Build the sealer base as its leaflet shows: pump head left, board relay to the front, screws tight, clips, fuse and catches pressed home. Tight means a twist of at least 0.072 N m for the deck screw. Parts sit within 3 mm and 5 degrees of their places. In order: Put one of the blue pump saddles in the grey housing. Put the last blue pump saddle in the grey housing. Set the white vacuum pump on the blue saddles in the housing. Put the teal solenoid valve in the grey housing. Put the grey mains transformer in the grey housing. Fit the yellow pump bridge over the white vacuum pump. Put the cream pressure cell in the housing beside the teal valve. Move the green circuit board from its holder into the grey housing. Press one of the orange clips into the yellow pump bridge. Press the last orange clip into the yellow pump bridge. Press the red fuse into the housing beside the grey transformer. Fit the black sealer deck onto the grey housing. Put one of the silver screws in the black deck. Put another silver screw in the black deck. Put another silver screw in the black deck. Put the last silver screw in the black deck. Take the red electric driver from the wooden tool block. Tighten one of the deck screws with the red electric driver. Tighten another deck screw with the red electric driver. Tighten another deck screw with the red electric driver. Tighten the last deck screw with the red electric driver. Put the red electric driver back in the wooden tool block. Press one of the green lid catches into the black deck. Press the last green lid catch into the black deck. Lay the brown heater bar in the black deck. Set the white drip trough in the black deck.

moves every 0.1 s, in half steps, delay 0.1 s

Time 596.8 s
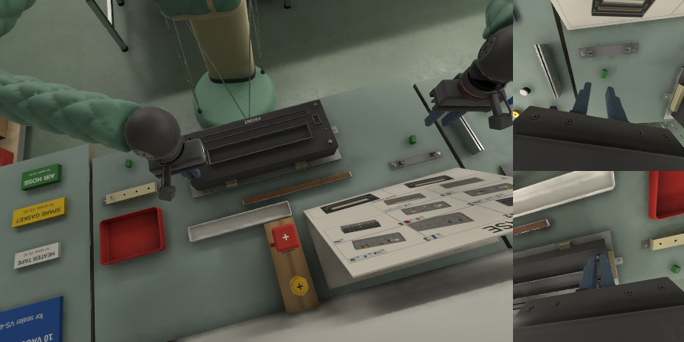C569 R446643306500600500403500475008e327580351 L594641336500600500400500506028e627576458

R499502502
R498506499
hold
hold
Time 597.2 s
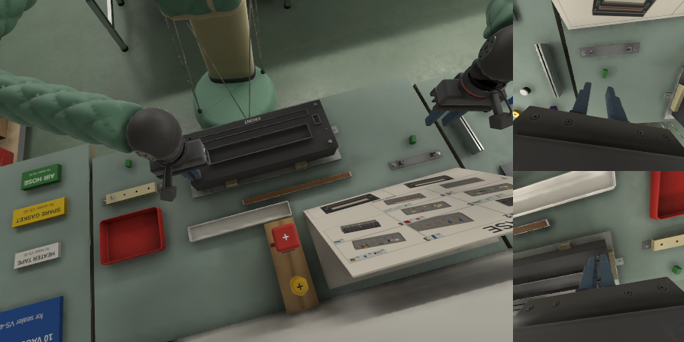C569 R446644306500600500403500475008e328581351 L595641336500600500400500506028e627576458

hold
hold
R499500504
R497502503
R497504503
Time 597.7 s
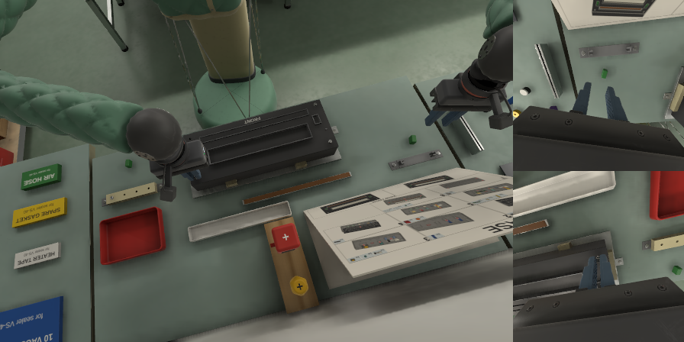C569 R446644306500600500403500475008e327581351 L595641336500600500400500506028e627576458

R497506503
R499506502
R499506502
hold
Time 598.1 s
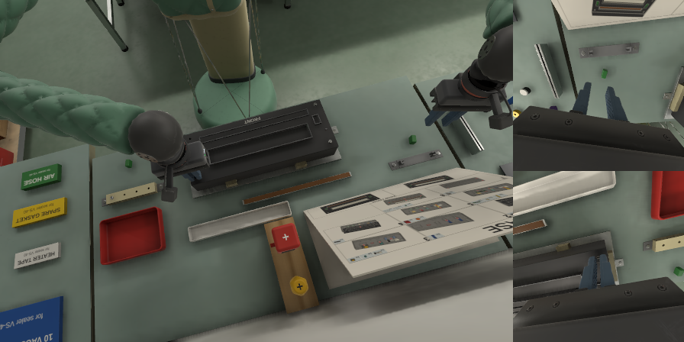C569 R446646306500600500403500475008e327582351 L595641336500600500400500506028e627576458

hold
R497498501
hold
R497496501500500500517
hold
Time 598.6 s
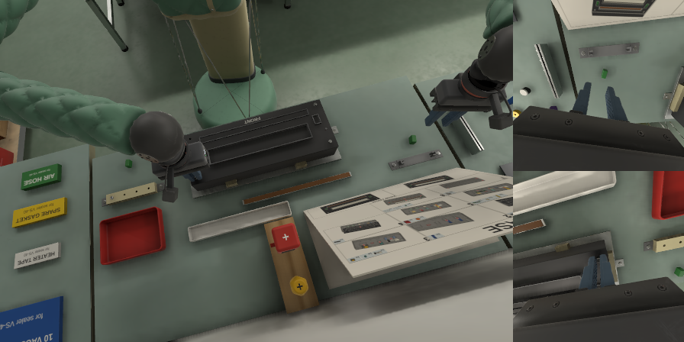C569 R446647306500600500403500475008e327582351 L595641336500600500400500506028e627576458

R499498504500500500500
hold
hold
R497496501
hold
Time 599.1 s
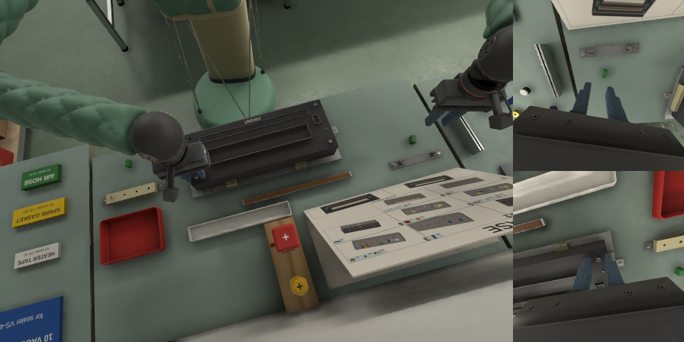C569 R446647306499600500403499475025e328582351 L595641336500600500400500506028e627576458

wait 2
R481482500
R459472496
R421480490
R386498486
